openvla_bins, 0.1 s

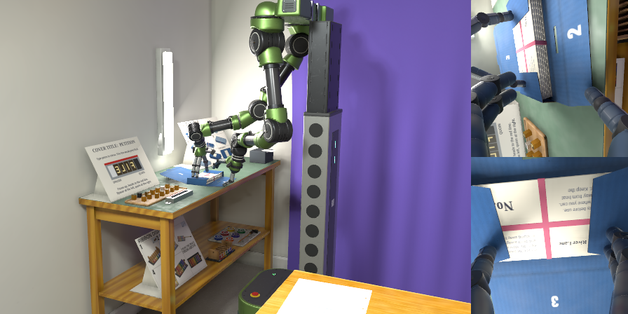R -182 79 2644, 0 98 18, -36 17 -92, 126, tips 0 -75 145, 12 74 147, -12 74 146. L -77 90 2525, -60 49 64, 44 86 -24, 83, tips 0 52 146, 12 -48 147, -12 -48 147. Base. Camera 618, 1 -98 -19

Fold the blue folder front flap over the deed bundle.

128 128 128 128 128 128 255 128 128 128 128 128 128 128 128 128 128 124 127 132 127 131 167 128 128 128 128 128 128 128 128 128 128 128 128
